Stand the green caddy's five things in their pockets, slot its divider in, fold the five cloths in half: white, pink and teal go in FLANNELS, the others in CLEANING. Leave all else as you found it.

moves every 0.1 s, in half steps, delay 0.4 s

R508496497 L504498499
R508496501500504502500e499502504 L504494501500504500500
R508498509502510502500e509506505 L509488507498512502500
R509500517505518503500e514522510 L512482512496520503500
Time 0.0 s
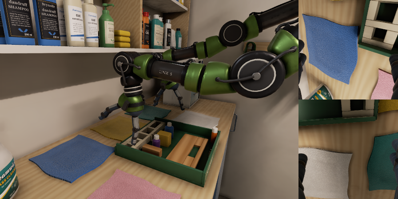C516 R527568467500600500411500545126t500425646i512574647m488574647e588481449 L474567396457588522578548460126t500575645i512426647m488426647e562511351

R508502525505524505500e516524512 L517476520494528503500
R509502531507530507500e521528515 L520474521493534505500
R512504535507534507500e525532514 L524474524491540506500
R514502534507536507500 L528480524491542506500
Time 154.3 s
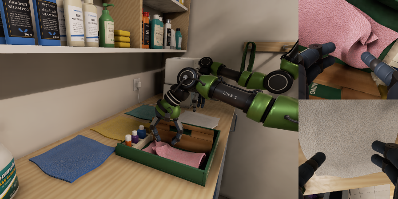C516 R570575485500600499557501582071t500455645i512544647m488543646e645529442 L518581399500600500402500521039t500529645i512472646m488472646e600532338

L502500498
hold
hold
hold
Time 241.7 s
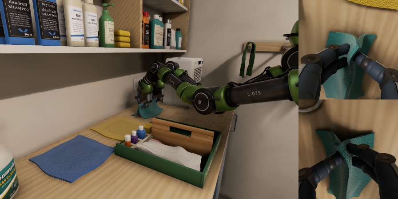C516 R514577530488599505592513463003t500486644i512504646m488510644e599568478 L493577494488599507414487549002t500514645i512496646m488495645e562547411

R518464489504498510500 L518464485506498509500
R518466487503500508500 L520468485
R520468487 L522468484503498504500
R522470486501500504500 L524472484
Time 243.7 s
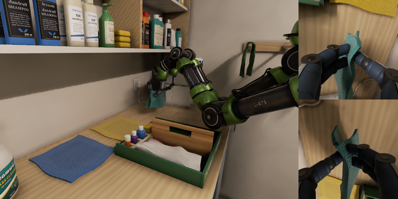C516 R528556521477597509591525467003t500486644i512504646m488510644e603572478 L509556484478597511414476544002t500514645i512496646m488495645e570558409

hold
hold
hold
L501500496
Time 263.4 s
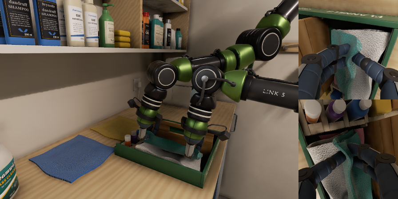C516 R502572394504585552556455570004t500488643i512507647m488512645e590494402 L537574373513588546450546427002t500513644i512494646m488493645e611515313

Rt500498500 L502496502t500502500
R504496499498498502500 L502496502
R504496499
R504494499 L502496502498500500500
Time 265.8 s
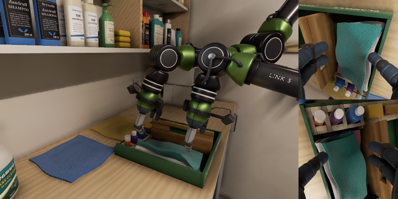C516 R501559392501588548555460573061t500460646i512538647m488539647e593496403 L536561371508590543448541425062t500540645i512461647m488461647e612515312

hold
R508502509498500498500
R513506518497500496500
R519512531495500493500
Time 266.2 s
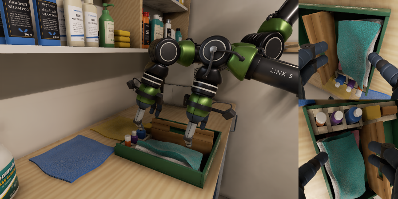C516 R501556391500588547556460573061t500460646i512538647m488539647e593496403 L535559370508590543447540425062t500540645i512461647m488461647e612515312

R520518539494500491500
R520528539492500487500
R520538535492500487500
R514544522494500489500
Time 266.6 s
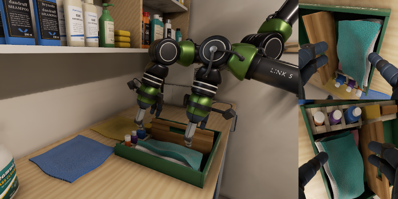C516 R502558393502589546555460574061t500460646i512538647m488539647e594497404 L535559370508590543447540425062t500540645i512461647m488461647e612515312

R508544513
R505538503
R504530501
R502518500
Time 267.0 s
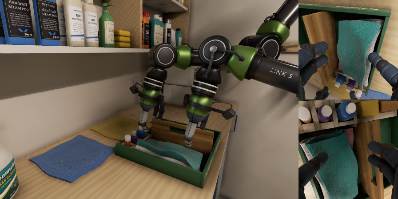C516 R505564399509590542552460576062t500460646i512538647m488539647e594498408 L535559371507590543447540425062t500540645i512461647m488461647e612515313

hold
hold
hold
hold
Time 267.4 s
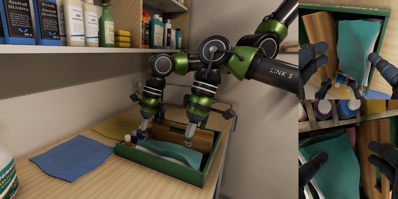C516 R505569400510590542551459575062t500460646i512538647m488539647e592497408 L535559370508590543447540425062t500540645i512461647m488461647e612515312

R504502501
R504506501
R504508501
R502510502
R502510500
R502510500
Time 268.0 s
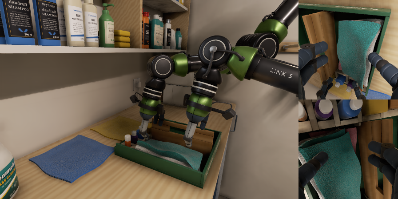C516 R505570400509590542551459576062t500460646i512538647m488539647e592497408 L535559371508590543447540425062t500540645i512461647m488461647e612515312

R502510500
R504510501
R504510501
R502508502498500500500
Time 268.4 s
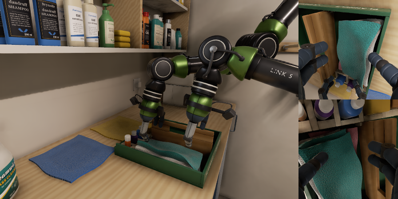C516 R505572400510590542551459576062t500460646i512538647m488539647e592496407 L535559371508590543447540425062t500540645i512461647m488461647e612515312

R502510502
R502510502
R504510501
R502508500
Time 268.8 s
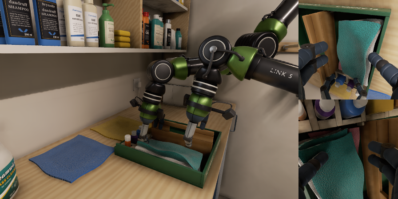C516 R505574400509590542551459576062t500460646i512538647m488539647e591496407 L535559370508590543447540425062t500540645i512461647m488461647e612515312

R502508500
R502508500
R504506501
hold
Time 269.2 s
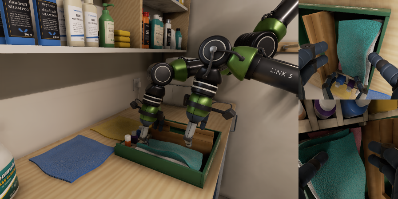C516 R505576400510590541551460576062t500460646i512538647m488539647e591495407 L535559371508590543447540425062t500540645i512461647m488461647e612515312

hold
hold
R502490500
R502480500
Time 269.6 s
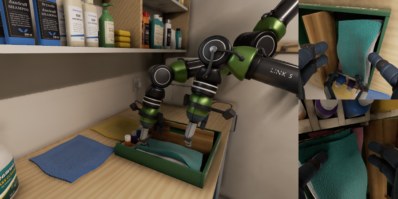C516 R505577400510591541551460576062t500460646i512538647m488539647e590495407 L535559370508590543447540425062t500540645i512461647m488461647e612515312

R502466500
R502458502
R502450502
R502446502
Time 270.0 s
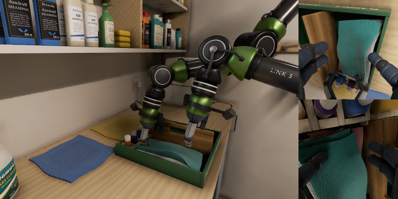C516 R505576400509591541551460576062t500460646i512538647m488539647e591495407 L535559371508590543447540425062t500540645i512461647m488461647e612515312

R502444502
R503444504
R503448504
R503454504
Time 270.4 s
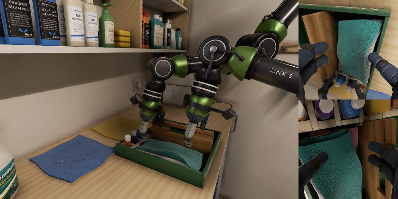C516 R505569400509591541551460576062t500460646i512538647m488539647e593497408 L535559370508590543447540425062t500540645i512461647m488461647e612515312

R503462504
R503470504
hold
hold
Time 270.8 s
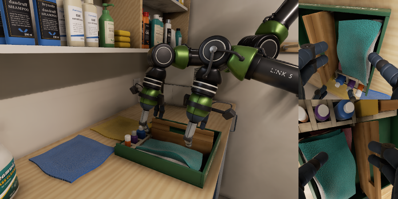C516 R505560400509591541551460576062t500460646i512538647m488539647e594498408 L535559371508590543447540425062t500540645i512461647m488461647e612515312

hold
hold
R499500504502494502500t500495500i500506500m500505500 L498500502502492502500t500505500i500495500m500495500
R495500509507486503500 L494502503505484503500
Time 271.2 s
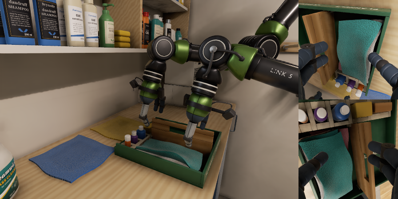C516 R505556400510591541551460576062t500460646i512538647m488539647e594498408 L535559371508590543447540425062t500540645i512461647m488461647e612515312

R488502516511474506500 L487504506509472503500
R485504521513466508500 L483504507511464504500
R481504523515460508500 L477504508515460504500
R479502524516458510500m500501500 L477504506515458504500
R479500522518456509500 L474506504515456504500
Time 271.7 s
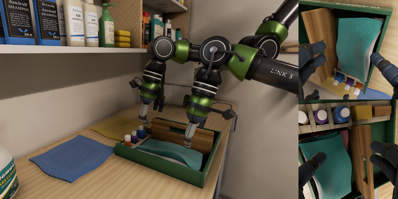C516 R504557401505589545547458578070t500455646i512543647m488543647e594498408 L534559371503589546453542422070t500545646i512457647m488457647e612515312

R477500520518458509500 L474504502515456504500
R477500518517458507500 L474504502515456506500
R477500518517458507500 L472502502515456506500
R479498518517458507500 L472502500515456506500
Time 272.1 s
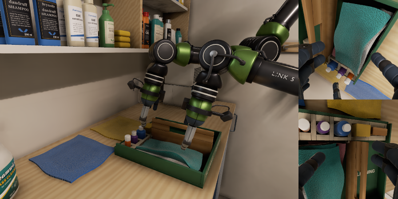C516 R499557406487584553527452583072t500455646i512544647m488544647e596499409 L529560372488584553474548416071t500545645i512456647m488456647e613515312

R479496518520458509500 L470502501515458504500
R476494516520458509500 L469500499517458503500
R476492514519460507500 L469500499517458503500
R474490514519460507500 L469498499517458503500
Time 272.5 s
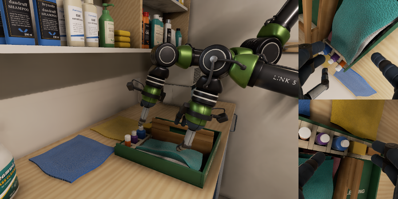C516 R495557408473578556511445583072t500455646i512544647m488544647e597500409 L524561372474579555492555417071t500545645i512456647m488456647e614514312

R476490514521460507500 L469498499517458503500
R476490514521460507500 L467498499519458503500
R476490514523460506500 L469498499519458505500
R476488514523460506500 L470498501519458503500
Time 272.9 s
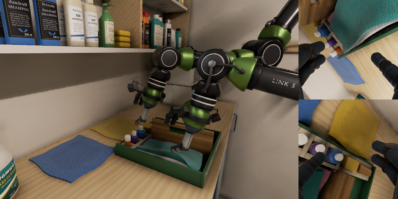C516 R490556411456570556494436577072t500455646i512544647m488544647e598501410 L518561372459574554511562423071t500545645i512456647m488456647e614515312

R476488514523460506500 L470496501519458503500
R478486514523462504500 L468496501521458503500
R478486514523462504500 L468496501523460502500
R478486516525462504500 L468494501523460502500
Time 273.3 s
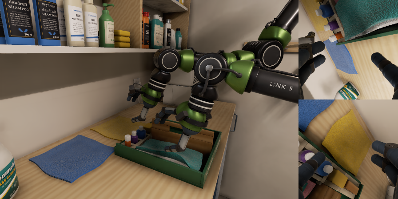C516 R485555413441561552480426564072t500455646i512544647m488544647e600502411 L512561372445567549528571435071t500545645i512456647m488456647e613515313

R478486516525462504500 L468494501523460502500
R480486515527464502500 L468494501523460502500
R482486513527464502500 L468494503525460502500
R482486515527464502500 L468494503524462500500
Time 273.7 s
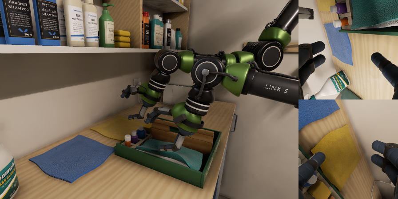C516 R480552416427552544468417545072t500455646i512544647m488544647e600503412 L505560372431560541542579455071t500545645i512456647m488456647e611515314

R484486515527464502500 L468494503524462500500
R484488515526464500500 L468494505526462500500
R486488514528466500500 L470494505526462500500
R486488514528466500500 L471494507526462498500
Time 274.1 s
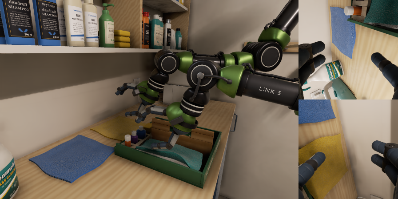C516 R476550418419546536462412527072t500455646i512544647m488544647e601503414 L500559372423555533549584474071t500545645i512456647m488456647e609515315

R488488514528466500500 L473496506526462498500
R488490514528466498500 L471494509528462498500
R490492514528468498500 L475498506526464496500
R492492511524474498500 L477496506522470497500
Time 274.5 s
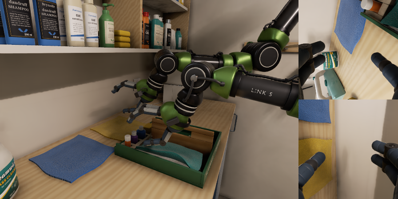C516 R473548420413541526458409504072t500455646i512544647m488544647e601503415 L494558373417551523552585498071t500545645i512456647m488456647e606516317

R495494509518480499500 L485496505518478497500
R499496506510488498500 L492498503
hold
hold
